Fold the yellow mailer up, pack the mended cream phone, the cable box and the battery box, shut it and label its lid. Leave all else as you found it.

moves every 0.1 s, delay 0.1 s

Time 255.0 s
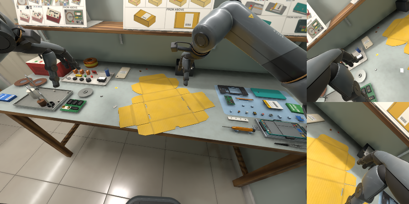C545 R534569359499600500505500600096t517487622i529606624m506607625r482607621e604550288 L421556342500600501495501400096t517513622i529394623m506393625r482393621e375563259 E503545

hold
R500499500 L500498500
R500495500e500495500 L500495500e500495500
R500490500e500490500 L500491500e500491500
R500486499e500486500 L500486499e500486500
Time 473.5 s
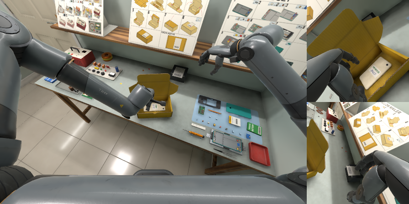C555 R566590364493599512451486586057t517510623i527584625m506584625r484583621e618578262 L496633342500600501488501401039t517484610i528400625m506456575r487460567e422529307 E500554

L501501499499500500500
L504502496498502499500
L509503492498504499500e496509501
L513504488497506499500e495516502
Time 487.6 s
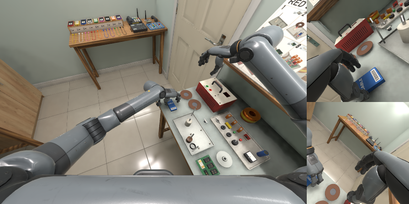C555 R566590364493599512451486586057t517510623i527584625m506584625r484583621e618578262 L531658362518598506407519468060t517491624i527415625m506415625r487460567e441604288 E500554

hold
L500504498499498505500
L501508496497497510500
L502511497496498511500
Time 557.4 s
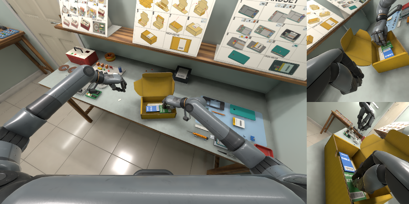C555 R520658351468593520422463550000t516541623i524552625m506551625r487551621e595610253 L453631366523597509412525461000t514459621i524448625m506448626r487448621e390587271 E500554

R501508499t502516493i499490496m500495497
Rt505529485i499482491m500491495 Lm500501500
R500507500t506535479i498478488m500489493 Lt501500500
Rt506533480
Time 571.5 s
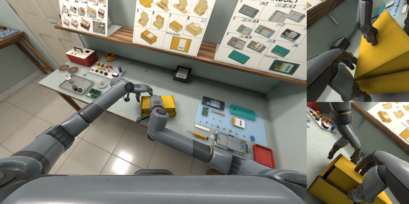C555 R501645343499595530498470595050t516513624i526578625m506581625r485574621e578618257 L485655369515599508411517457077t517500624i528406624m506406625r483406621e414603280 E500554

R500502497483500499500t501508499i500495499m500495499r500499500
R500502497484500499500r500504500e491498513 Li500501500
R500502498484500500500t500503500i500499500m500498500
R500502499484501499500t500499500
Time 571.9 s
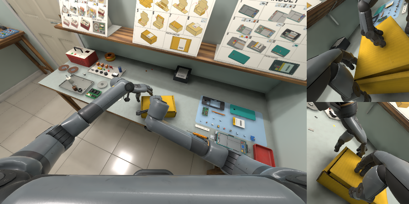C555 R501646340500600505498495600039t517521623i526575624m506576624r485575621e574617261 L485655369516598508411517457077t517500624i528406625m506406625r483406621e414603280 E500554

R500502500486501499500t500495501i500503501m500502501r500502500
R500502500491500500500t500495500m500502500
Ri500503500r500501500
hold
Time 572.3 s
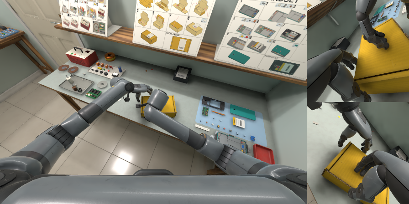C555 R501647340500599488498512599044t517517624i526577625m506578625r485577621e570617265 L485655369515599508411517457077t517500624i528406625m506406625r483406621e414603280 E500554

R500500500i500502500
R500499500
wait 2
Ri500499500
hold
R500499500
R500499499i500499500
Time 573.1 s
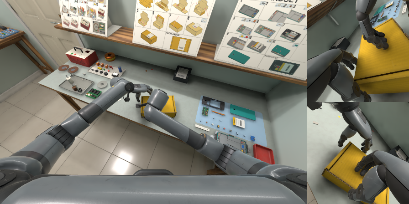C555 R501646340500599488498512599046t517516623i526579625m506578624r485578621e570617265 L485655369515599508411517457077t517500624i528406625m506406625r483406621e414603280 E500554

hold
hold
hold
R501501500
R501503500
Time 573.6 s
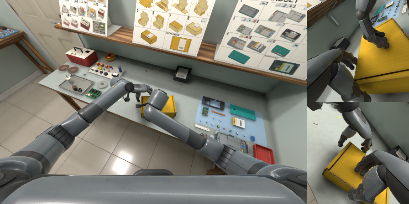C555 R501646339500599488498512599046t517516623i526578625m506578624r485578621e570617265 L485655369515599508411517457077t517500624i528406625m506406625r483406621e414603280 E500554

R500504500
R500504500
R500504500
hold
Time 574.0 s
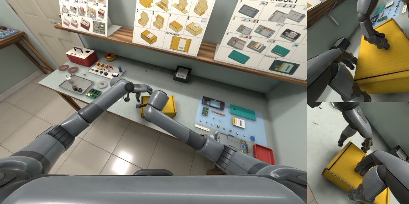C555 R501647340499599489498511599045t517516623i526577625m506578624r485578621e570617265 L485655369515599508411517457077t517500624i528406625m506406625r483406621e414603280 E500554

R500503499
R500503499499500499500i500502500
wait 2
R500492499 L496489506
R502482500500499500500 L491478510500499500500
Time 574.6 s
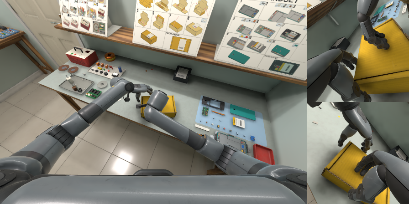C555 R501647340500599489498511599045t517516623i526577624m506578624r485578621e570617265 L485655369515599508411517457077t517500624i528406625m506406625r483406621e414603280 E500554

R513481504502494501500 L482472502501495499500
R526487506504488502500i500499500 L474471489501491498500
R532490507506485502500 L470469482501489498500
R534491507507484503500 L471471481501489498500
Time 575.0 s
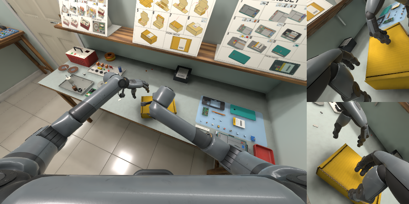C555 R507641341499600492489508599046t517516623i526578625m506578624r485578621e576616263 L478643369516598510415519451077t517500624i528406625m506406625r483406621e407601276 E500554

R535493508507484503500 L482483488500493499500
R535493509507484503500
R536493510507484503500 L500501501
R536493509507484503500
